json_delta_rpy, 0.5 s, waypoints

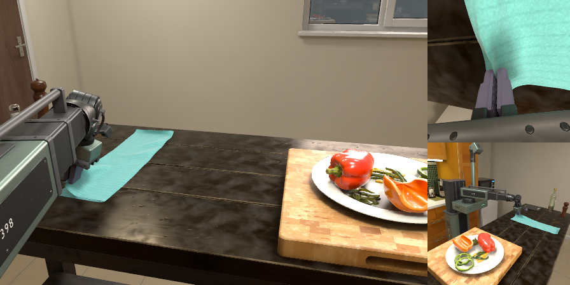R 585 208 43, 0 31 -95, 0 -95 -31, 3. Base. Camera -111 -317 453, 90 22 -38, 24 -97 -1

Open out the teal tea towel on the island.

{"arm": {"position": {"x": -0.4, "y": -113.6, "z": 52.8}, "rotation": {"roll": 30.5, "pitch": 0.0, "yaw": -0.1}, "grip": 0.04}}
